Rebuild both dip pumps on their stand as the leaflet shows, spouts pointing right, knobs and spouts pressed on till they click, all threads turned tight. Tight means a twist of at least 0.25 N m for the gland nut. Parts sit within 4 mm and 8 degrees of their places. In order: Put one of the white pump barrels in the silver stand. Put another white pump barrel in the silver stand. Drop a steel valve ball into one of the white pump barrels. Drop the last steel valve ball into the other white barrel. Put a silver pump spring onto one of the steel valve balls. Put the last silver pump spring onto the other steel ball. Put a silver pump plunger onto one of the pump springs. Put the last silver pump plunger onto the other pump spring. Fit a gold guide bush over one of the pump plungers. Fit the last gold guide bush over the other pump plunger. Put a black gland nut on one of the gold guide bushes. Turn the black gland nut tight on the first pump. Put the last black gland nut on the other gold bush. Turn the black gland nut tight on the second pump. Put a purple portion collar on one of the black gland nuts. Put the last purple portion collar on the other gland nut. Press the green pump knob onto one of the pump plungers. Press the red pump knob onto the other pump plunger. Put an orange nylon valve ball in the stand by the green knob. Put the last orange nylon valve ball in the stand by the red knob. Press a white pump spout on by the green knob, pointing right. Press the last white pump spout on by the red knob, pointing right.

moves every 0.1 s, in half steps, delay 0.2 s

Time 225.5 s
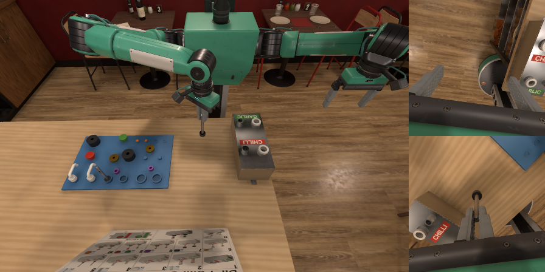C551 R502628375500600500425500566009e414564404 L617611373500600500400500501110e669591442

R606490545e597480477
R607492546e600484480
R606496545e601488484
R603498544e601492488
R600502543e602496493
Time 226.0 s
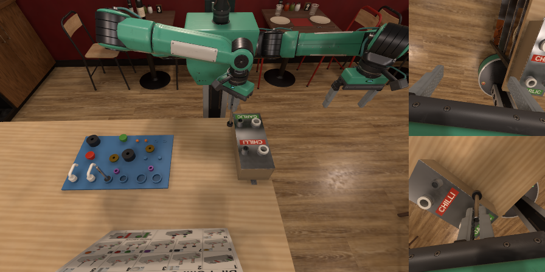C551 R530626386500600500425500566009e440559399 L617611373500600500400500501110e669591441

R593504539e595498497
R578508534
R562512527
R539516518
R521516511
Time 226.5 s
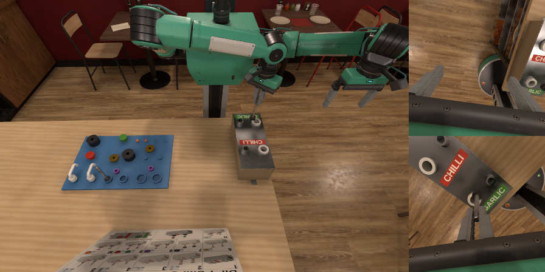C551 R554628395500600500425500566009e462558398 L617611373500600500400500501110e669591441

R506510506500500500500
R500502504
hold
hold
hold
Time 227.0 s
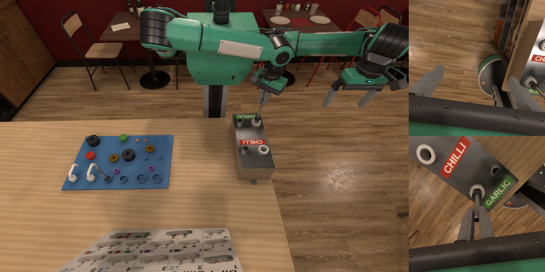C551 R557630396500600500425500566009e466559398 L616611373500600500400500501110e669591441

hold
R494498501
hold
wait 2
R498508504
R498520504
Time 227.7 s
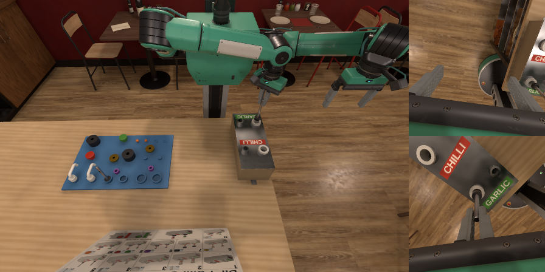C551 R556630396500600500425500566009e465559398 L616611373500600500400500501110e669591441

R498524504
R499524503
R498532501
R497542502
R497542502e509516492
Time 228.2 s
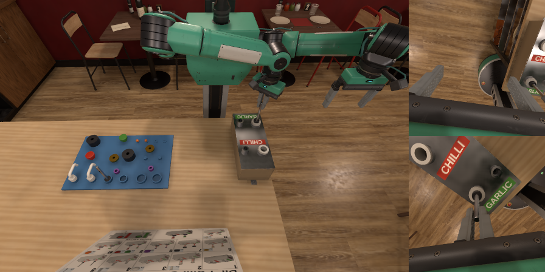C551 R556637396500600500425500566009e466562396 L617611373500600500400500501110e669591441

R497532502
R497518502
hold
hold
hold
